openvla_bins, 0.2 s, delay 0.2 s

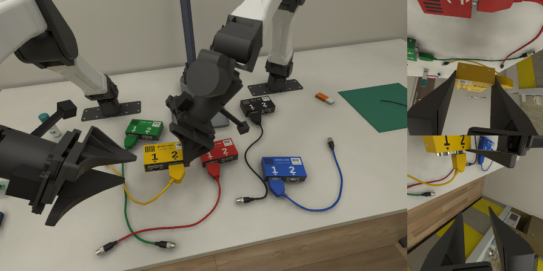R -128 51 355, 83 38 40, 51 -81 -30, 44. L -39 34 510, -65 66 39, 20 64 -74, 60. Camera 499, -3 -68 -73

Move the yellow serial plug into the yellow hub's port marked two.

128 128 128 128 128 128 150 128 139 141 138 121 112 168
